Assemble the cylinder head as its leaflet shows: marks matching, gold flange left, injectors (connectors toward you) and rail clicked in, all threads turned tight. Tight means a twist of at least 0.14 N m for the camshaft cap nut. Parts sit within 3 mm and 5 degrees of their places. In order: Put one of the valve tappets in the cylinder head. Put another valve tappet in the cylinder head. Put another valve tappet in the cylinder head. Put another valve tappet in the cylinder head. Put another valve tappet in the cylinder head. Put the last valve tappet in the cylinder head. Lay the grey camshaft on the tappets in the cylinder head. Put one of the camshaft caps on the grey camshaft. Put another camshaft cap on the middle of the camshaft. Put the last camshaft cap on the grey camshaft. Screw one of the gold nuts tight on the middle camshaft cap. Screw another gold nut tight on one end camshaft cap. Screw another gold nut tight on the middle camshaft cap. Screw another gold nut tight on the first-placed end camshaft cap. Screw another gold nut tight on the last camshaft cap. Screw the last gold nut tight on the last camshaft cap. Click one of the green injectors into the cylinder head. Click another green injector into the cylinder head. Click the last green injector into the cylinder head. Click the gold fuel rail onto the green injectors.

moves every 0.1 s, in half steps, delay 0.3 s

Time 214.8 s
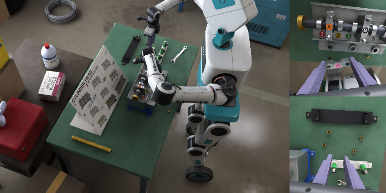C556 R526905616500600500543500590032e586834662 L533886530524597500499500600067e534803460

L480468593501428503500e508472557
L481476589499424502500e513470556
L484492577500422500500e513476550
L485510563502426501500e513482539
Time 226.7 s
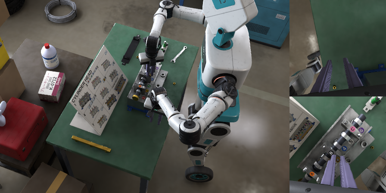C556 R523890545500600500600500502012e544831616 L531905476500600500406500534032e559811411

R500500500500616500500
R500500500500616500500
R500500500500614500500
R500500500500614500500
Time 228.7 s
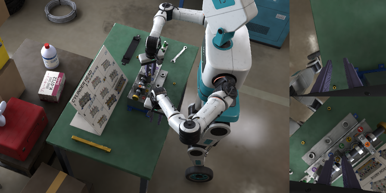C556 R523890545500600500406500466021e544835616 L531905476500600500406500534032e559811411

R500500500500408500500
R500500500500388500500
R500500500500384500500
R500500500500384500500
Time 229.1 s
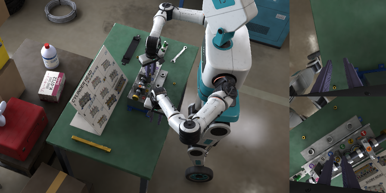C556 R523890545500600500424500435021e544834616 L531905476500600500406500534032e559811411

R500500500500386500500
R498500499500386500500
R498500499500384500500
R500500500500384500500
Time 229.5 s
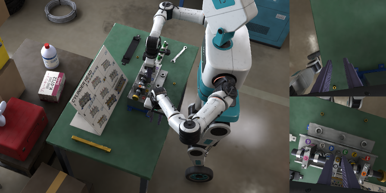C556 R523890545500600500511500401021e544833616 L531905476500600500406500534032e559811411

R500500500498384499500
R500500500498384499500
R500500500500384500500
R502500501500384500500
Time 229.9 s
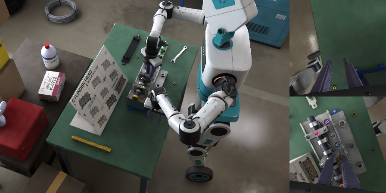C556 R523890545500600500577500436021e544832616 L531905476500600500406500534032e559811411

R501500498500386500500
R500500500500386500500
R500500500500384500500
R500498500500384500500
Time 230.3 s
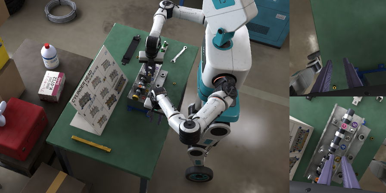C556 R523890544500600500598500518021e544831616 L531905476500600500406500534032e559811411

R500498500500384500500
R500500500500384500500
R500502500500386500500
R500500500500386500500
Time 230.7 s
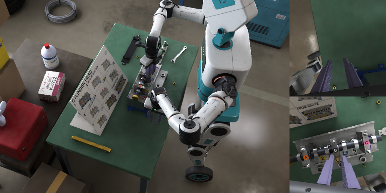C556 R523890544500600500550500587021e544830616 L531905476500600500406500534032e559811411

R500500500501384498500
R500500500501384498500
R500500500500392500479
R500500500500432500500
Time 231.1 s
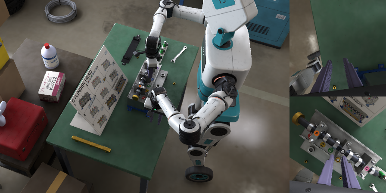C556 R523890545501600500466500594021e544830616 L531905476500600500406500534032e559811411

hold
hold
R500500500499508502500
R500500500499548502500
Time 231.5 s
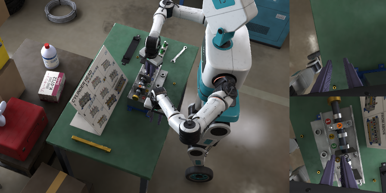C556 R523890545501600501423500564012e543829616 L531905476500600500406500534032e559811411

R500500500500592500500
R500500500500612500500
R500500500500616500500
R500500500500616500500
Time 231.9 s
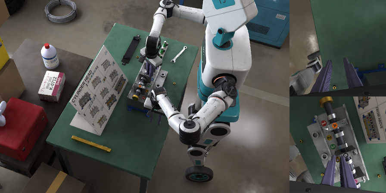C556 R523890545500600500460500592012e544830616 L531905476500600500406500534032e559811411

R500500500500616500500
R500500500500614500500
R500500500500614500500
R501500498500616500500
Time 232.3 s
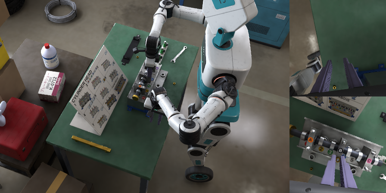C556 R523890545500600500545500589012e544830616 L531905476500600500406500534032e559811411

R501500498500616500500
R501500498500616500500
R500500500500616500500
R498500499500614500500
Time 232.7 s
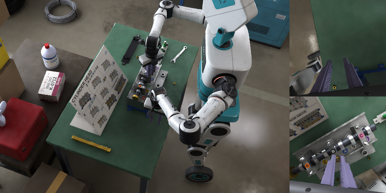C556 R523890545500600500594500534012e544831616 L531905476500600500406500534032e559811411

R498500499500614500500
R498500499499616502500
R498500499499616502500
R498500499500616500500
